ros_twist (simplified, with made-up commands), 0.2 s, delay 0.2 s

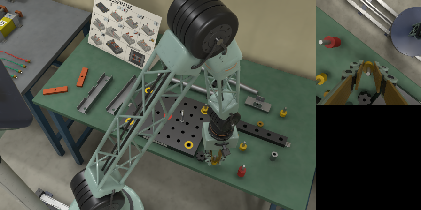R 311 -390 71, 0 -1 -100, -19 98 -1, 28. Base. Camera -335 -282 1368, 57 10 -82, 12 -99 -4

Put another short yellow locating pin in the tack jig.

twist: {linear: {x: 0.130, y: 0.187, z: 0.025}, angular: {x: 0.00, y: 0.00, z: 0.00}}
gripper: {position: 0.018}
cmd_vel: {linear: {x: 0.001, y: 0.001}, angular: {z: 0.00}}
